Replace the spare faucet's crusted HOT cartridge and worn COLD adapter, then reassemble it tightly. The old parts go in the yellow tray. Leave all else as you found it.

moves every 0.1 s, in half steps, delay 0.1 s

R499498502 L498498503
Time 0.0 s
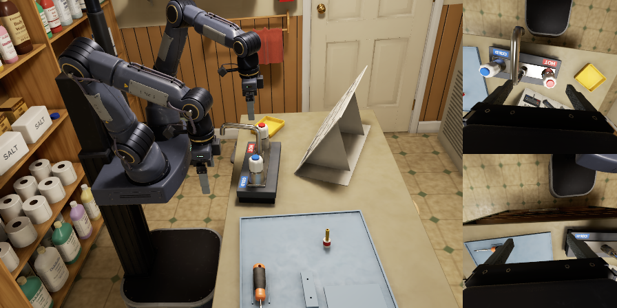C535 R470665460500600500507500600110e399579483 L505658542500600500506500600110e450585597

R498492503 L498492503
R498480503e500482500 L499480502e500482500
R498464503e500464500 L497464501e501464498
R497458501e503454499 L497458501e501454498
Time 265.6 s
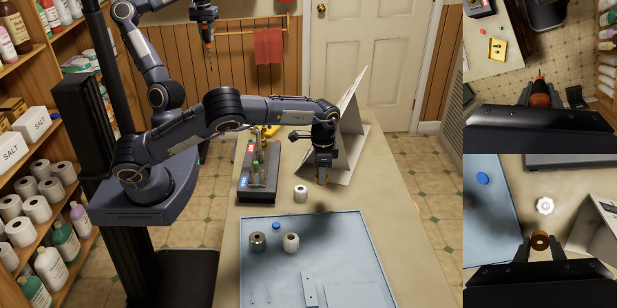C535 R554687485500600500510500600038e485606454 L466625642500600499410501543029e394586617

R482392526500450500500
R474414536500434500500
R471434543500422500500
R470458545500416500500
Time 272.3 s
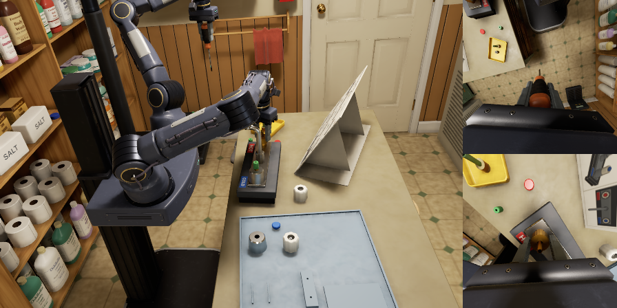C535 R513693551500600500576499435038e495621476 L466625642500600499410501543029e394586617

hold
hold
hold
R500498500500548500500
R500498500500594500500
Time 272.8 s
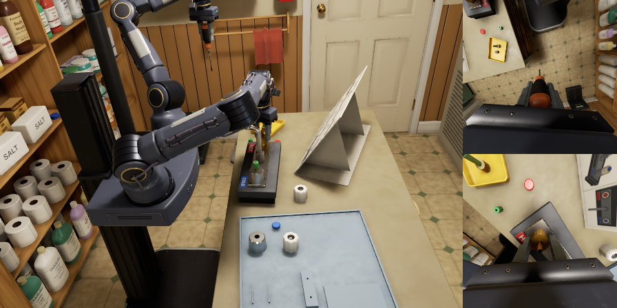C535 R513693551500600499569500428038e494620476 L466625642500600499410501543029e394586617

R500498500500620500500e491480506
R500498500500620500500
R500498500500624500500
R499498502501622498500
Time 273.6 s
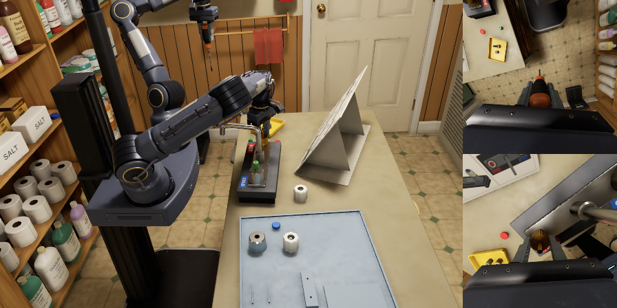C535 R513693550499600500419499442038e489611480 L466625642500600499410501543029e394586617

R501498503501622498500
R501498503501622498500e484476518
R501498503501624498500
R501498503501622498500
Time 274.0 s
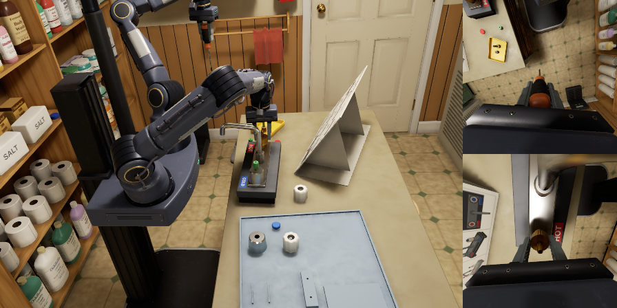C535 R513693550499600500403499523038e486605483 L466625642500600499410501543029e394586617

R502500504501624498500
R502500504501624498500e481480524
R502500504501622498500
R503500502499622497500
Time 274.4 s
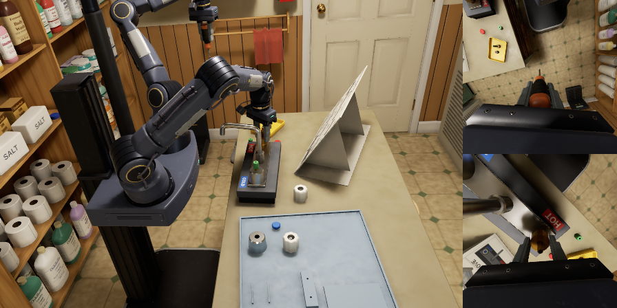C535 R513693550499600500455500589038e482600487 L466625642500600499410501543029e394586617

R503500502499622497500
R503500502499622497500
R503500502499624497500e479484527
R503500499501626498500
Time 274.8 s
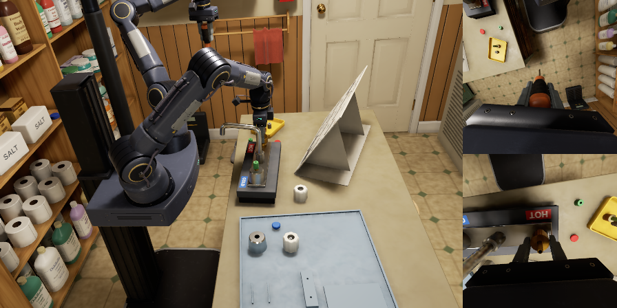C535 R513693551500600500536500593038e477596493 L466625642500600499410501543029e394586617

R503500499501626498500
R503500499500622500500
R503500499498624499500
R503500499498614499500
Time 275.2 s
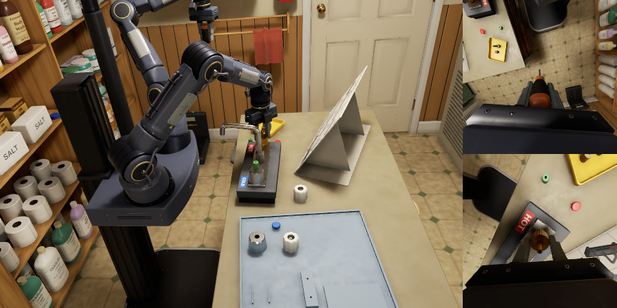C535 R513693551500600500595501532038e472593499 L466625642500600499410501543029e394586617

R501500498501574498500
R501500498501532498500
hold
hold
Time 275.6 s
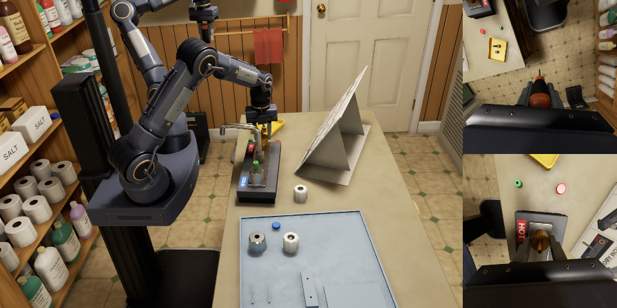C535 R513694551499600500600501500038e469592502 L466625642500600499410501543029e394586617

R498498499500500500500
hold
hold
hold
R498498499500500500510
R498498499500500500508
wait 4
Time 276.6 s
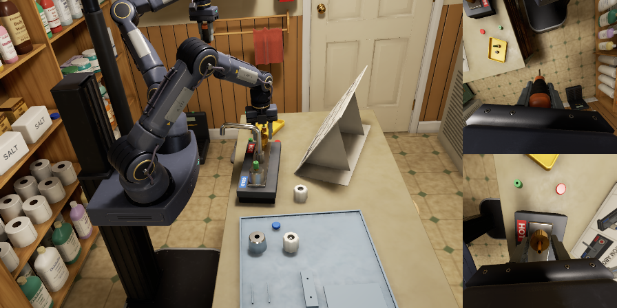C535 R513693551499600500600501500046e469592502 L466625642500600499410501543029e394586617

R498500496500498500500
R499500497501462498500
R499500497501416498500
R499500497500386500500
R498500499500380500500
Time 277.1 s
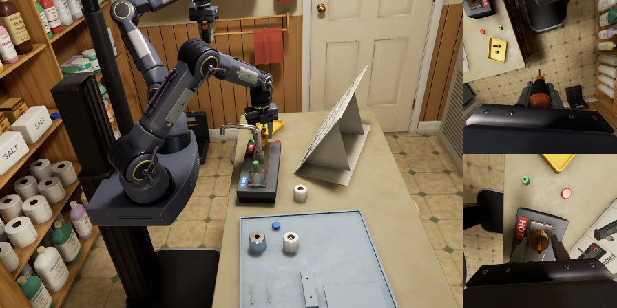C535 R513694551500600500593500537046e472593498 L466625642500600499410501543029e394586617

R498498499500380500500
R498498499500378500500e529518468
R498498499500380500500
R498498499500378500500
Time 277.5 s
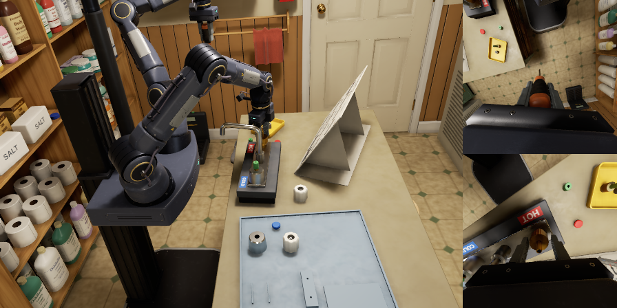C535 R513694551500600500533500594046e478597492 L466625642500600499410501543029e394586617

R497498498500378500500
R497500498500378500500
R499500497502378501500e525526473
R498498499502380501500
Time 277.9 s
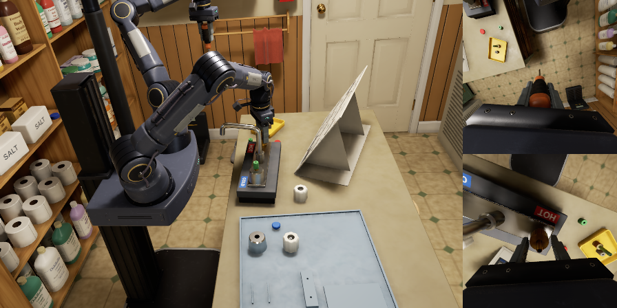C535 R513694551500600500451500587046e482601487 L466625642500600499410501543029e394586617

R498498499500376500500
R497500498500378500500e521528480
R498500499500380500500
R499498497501380498500
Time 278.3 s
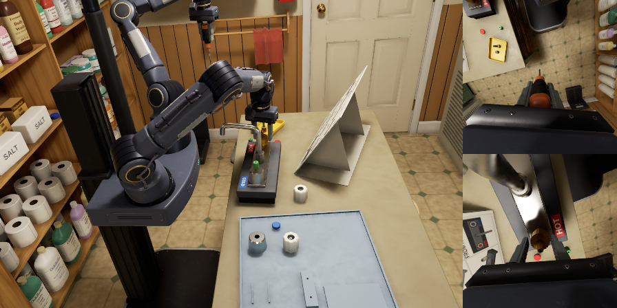C535 R513694551499600500402499519046e487606483 L466625642500600499410501543029e394586617

R498498499501378498500
R497498498500380500500e518528485
R497500498500378500500
R499500497500378500500
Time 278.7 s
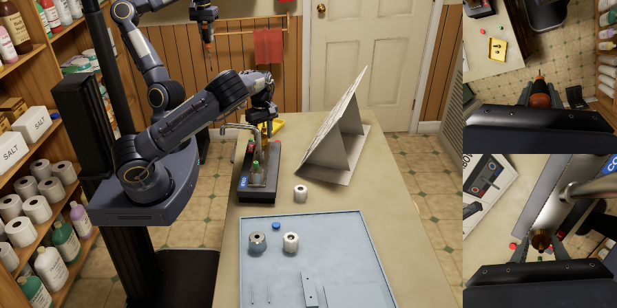C535 R513694551499600500422500438046e490611480 L466625642500600499410501543029e394586617

R498498499500380500500
R498498499500378500500e513528489
R498498499501378498500
R498500496500380500500
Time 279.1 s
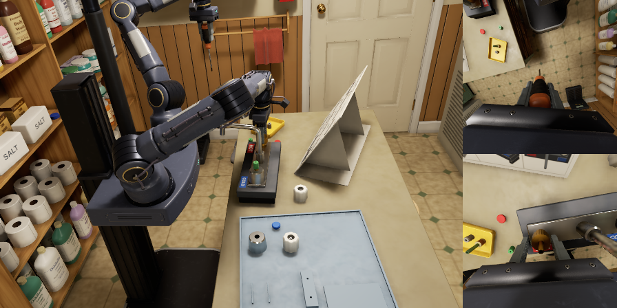C535 R513694551499600500496500400046e493617478 L466625642500600499410501543029e394586617

R497498498500378500500e512528491
R498500499500380500500
R498500499500418500500
R498498499500464500500
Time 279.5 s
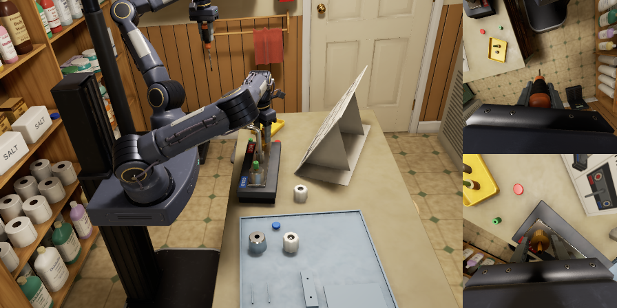C535 R513694551500600499571500430046e495621476 L466625642500600499410501543029e394586617

hold
hold
R498498496500502500460
R498498496500500500460
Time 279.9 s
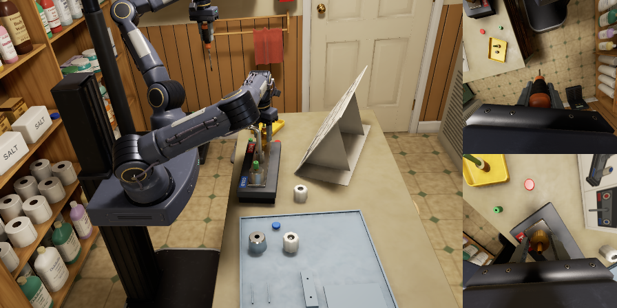C535 R513694551500600499576500435046e495621476 L466625642500600499410501543029e394586617

R498500499500500500460
R498500499501500498462
R499500497501504498500
R499500497500540500500
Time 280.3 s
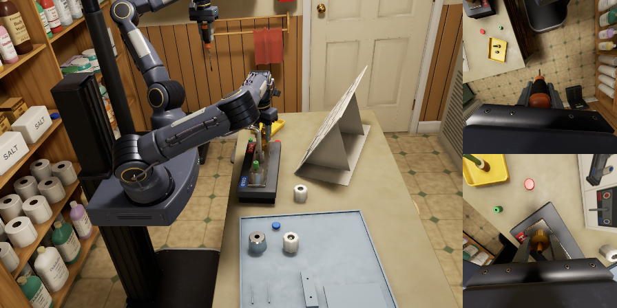C535 R513694551500600500576500435038e495621476 L466625642500600499410501543029e394586617

R499500497500584500500
R498500499500612500500e493482508
R498500499500622500500
R498500499500624500500
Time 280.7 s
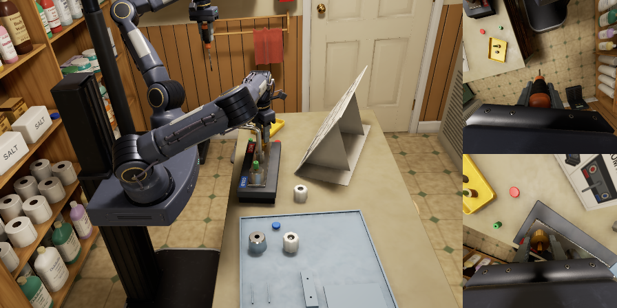C535 R513694551499600500527500404037e493617477 L466625642500600499410501543029e394586617

R497500501500622500500e488476512
R497500501500622500500
R497500501500620500500
R499500502498622499500e486476515
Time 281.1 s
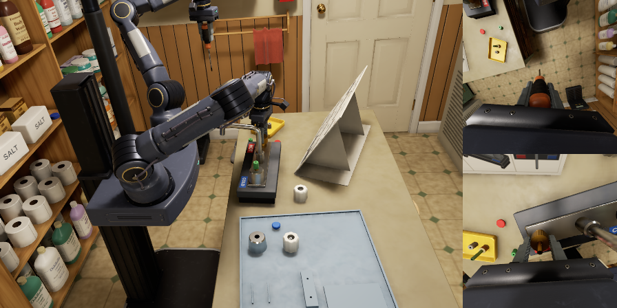C535 R513694550499600500445500416037e490612479 L466625642500600499410501543029e394586617

R498500503498624499500
R498500503500622500500
R500500504501620498500
R500500504501620498500e484478518
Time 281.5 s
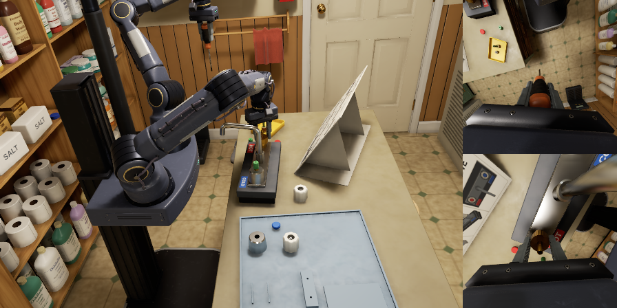C535 R513694550499600500401499488037e487606482 L466625642500600499410501543029e394586617

R500500504501620498500
R502500504501624498500
R502500504501622498500
R502500504501622498500
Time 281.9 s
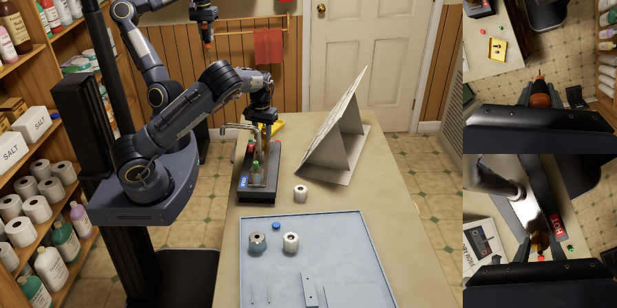C535 R513694550499600499426500567037e483602487 L466625642500600499410501543029e394586617

R503500502502622497500e479480523
R503500502501622498500
R502500501501622498500
R499500502501620498500
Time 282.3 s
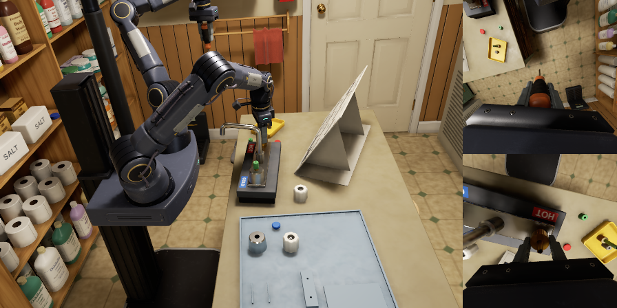C535 R513694550499600500503500600037e478597491 L466625642500600499410501543029e394586617

R499500502499620497500
R499500502499622497500e475486529
R499500502499620497500
R499500502500622500500
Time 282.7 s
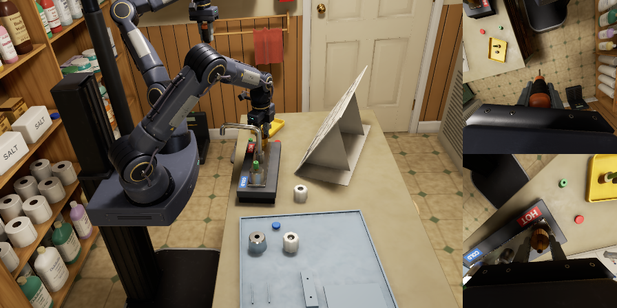C535 R513694550500600500577500564037e473594497 L466625642500600499410501543029e394586617

R501500503500620500500
R501500503500584500500
R501500503500536500500
hold
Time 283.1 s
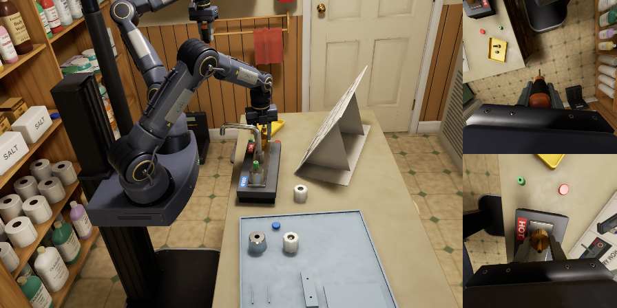C535 R513694550500600499600500500037e469593502 L466625642500600499410501543029e394586617

R501500503501500498500
hold
hold
R498498499500500500500
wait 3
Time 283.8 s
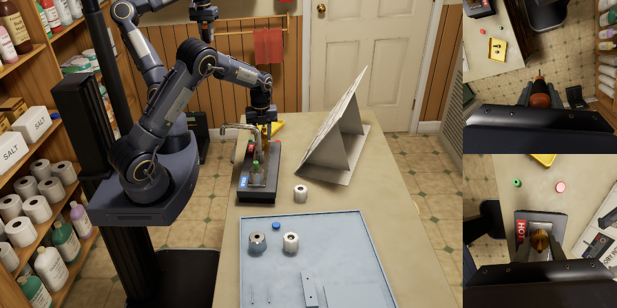C535 R513694550500600499600500498037e469592502 L466625642500600499410501543029e394586617

R498498499500500500500
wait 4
R498498499500500500510
R498498499500500500509
hold
hold
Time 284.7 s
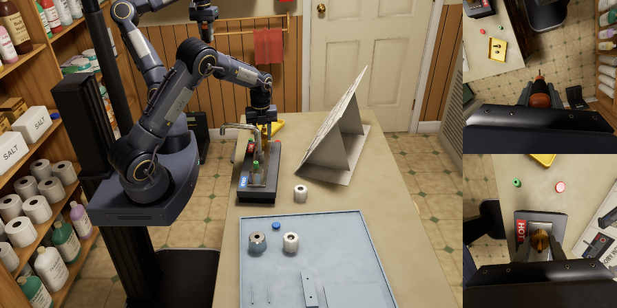C535 R513694550500600499600500498047e469592502 L466625642500600499410501543029e394586617

R497500498500476500500
R500500500500430500500
R500500500500394500500
R500500500502380501500
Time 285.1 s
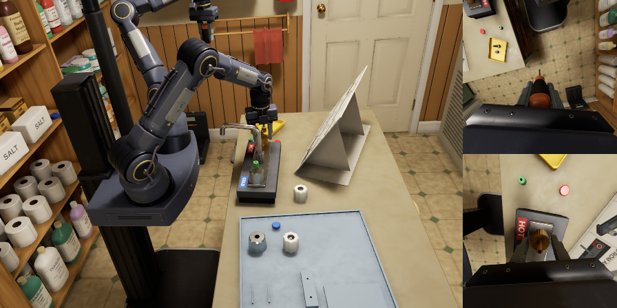C535 R513694551500600499596500529046e472594499 L466625642500600499410501543029e394586617

R498498499502380501500
R498498499503378499500e530518467
R498498499501380498500
R498500499500378500500
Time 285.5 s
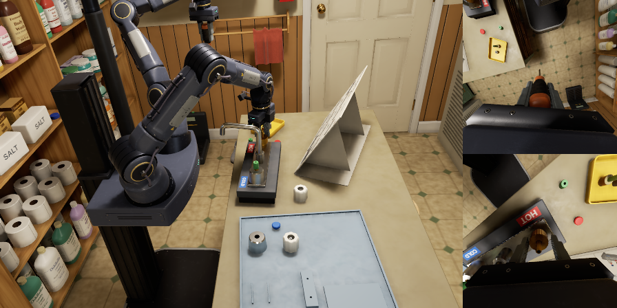C535 R513694551500600500541500591046e477597493 L466625642500600499410501543029e394586617

R498498499500378500500
R497498498500378500500
R497498498500378500500e525524473
R497500498500378500500
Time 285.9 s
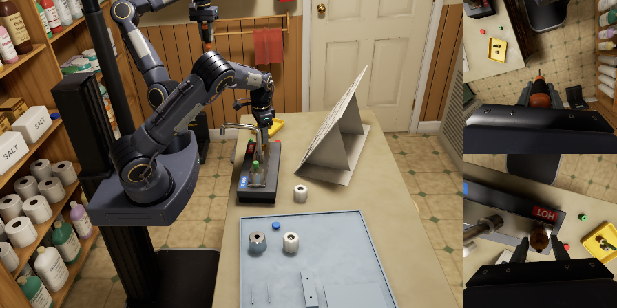C535 R513694551500600500457500590046e482601488 L466625642500600499410501543029e394586617

R499500497500380500500
R498500499500380500500
R498498499500380500500
R497498498500380500500e520528479
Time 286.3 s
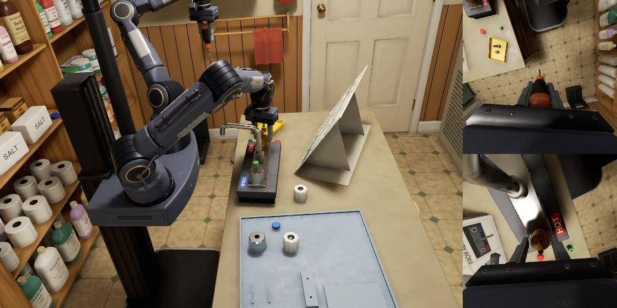C535 R513694551500600500404500527046e486606484 L466625642500600499410501543029e394586617

R497498498500380500500
R499498497500380500500
R498498499500378500500
R498500499500378500500
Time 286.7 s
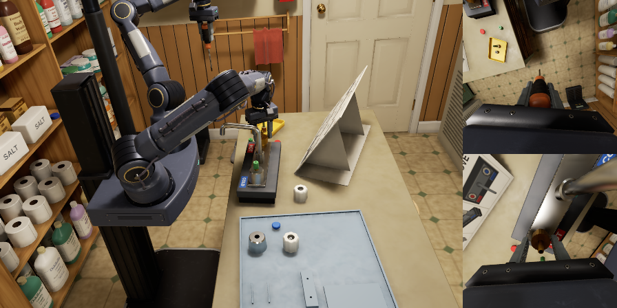C535 R513694551500600500416499445046e490611480 L466625642500600499410501543029e394586617

R498500499502376501500e517530484
R498500499502380501500
R499498497501378498500
R497498498501378498500e512526488
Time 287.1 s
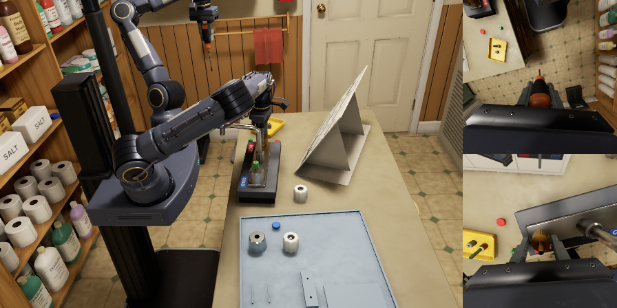C535 R513694551499600500487500401046e492616478 L466625642500600499410501543029e394586617

R497498498500378500500
R497500498500378500500
R498498499500402500500
R498498499500442500500
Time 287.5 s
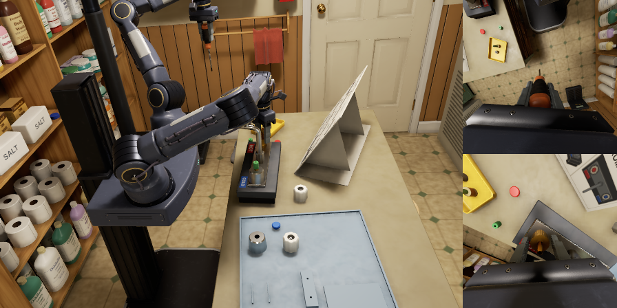C535 R513694551500600500566500425046e494621476 L466625642500600499410501543029e394586617

hold
hold
hold
R498498496500502500460
R497498498500500500460
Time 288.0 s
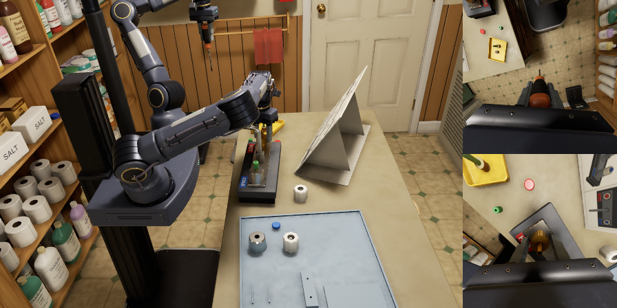C535 R513694551500600499576500436046e494621476 L466625642500600499410501543029e394586617

R497500498500500500460
R498500499500500500461
hold
hold
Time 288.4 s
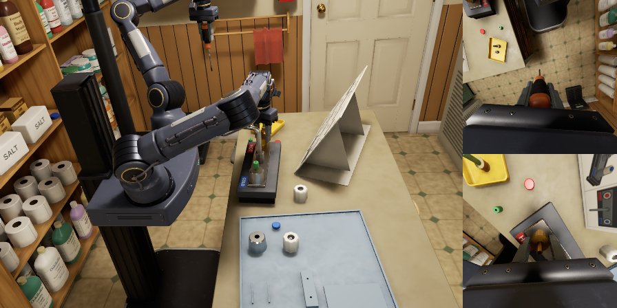C535 R513694551500600499576500435037e494621477 L466625642500600499410501543029e394586617

R499500497501522498500e501504498
R499500497501566498500
R499500497500604500500
R498500499500620500500
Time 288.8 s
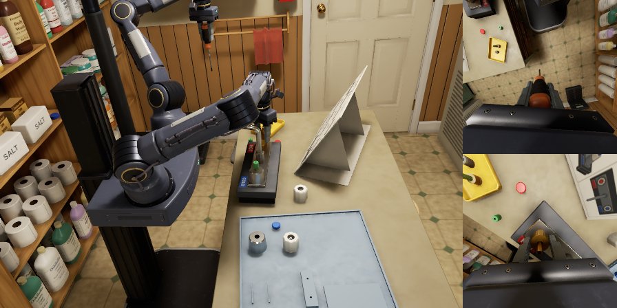C535 R513694551500600500546500411037e494619477 L466625642500600499410501543029e394586617

R498500499500624500500e490478508
R497500501500620500500
R497500501500624500500
R497500501500624500500e487476513
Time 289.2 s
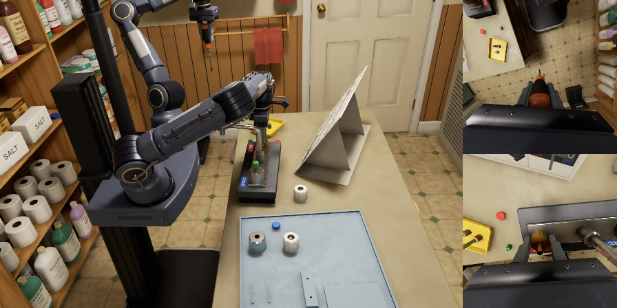C535 R513694550499600500461500408037e491614478 L466625642500600499410501543029e394586617

R499500502498620499500
R498500503498620499500
R498500503500622500500e485476517
R500500504501622498500
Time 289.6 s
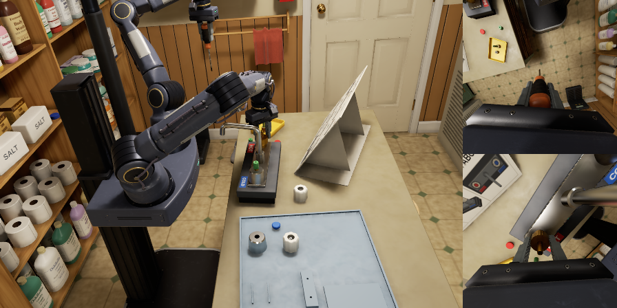C535 R513694550499600499405499468037e488609481 L466625642500600499410501543029e394586617

R500500504501624498500
R500500504501622498500
R502500504501624498500e482478517
R502500504501622498500
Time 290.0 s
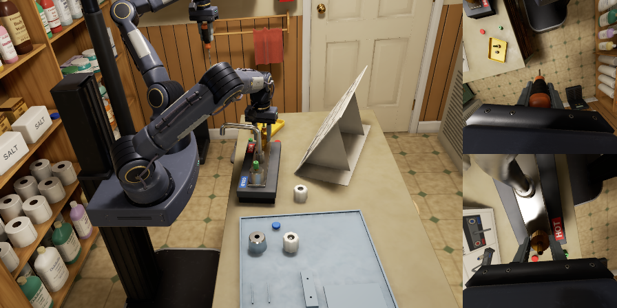C535 R513694550499600499415499552037e484604485 L466625642500600499410501543029e394586617

R502500504502620497500
R502500504500620496500
R503500502499622497500
R503500502499624497500e479482527
